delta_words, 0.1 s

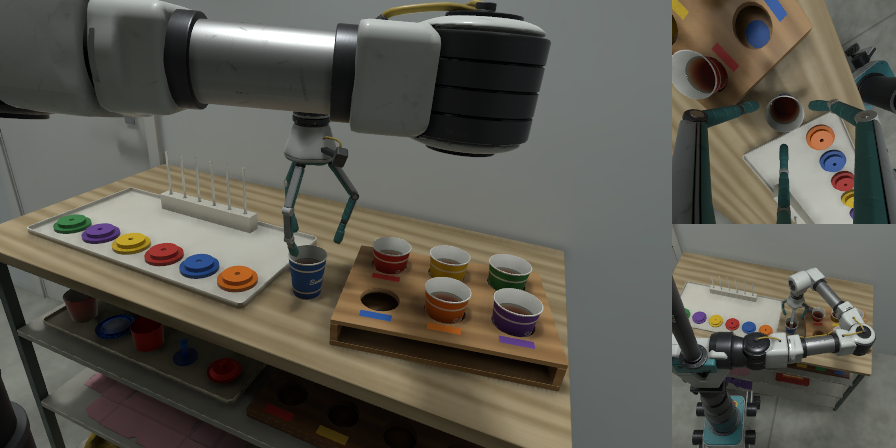R -30 363 692, 0 100 0, -100 0 -8, 86, tips 0 -49 199, 43 25 199, -43 25 199. Base. Camera 478, 2 43 90, 100 -5 0

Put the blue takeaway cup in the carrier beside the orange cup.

R left 2 down 4 tipaway 0 open 1t500500500i500500500m501500500 B500500500
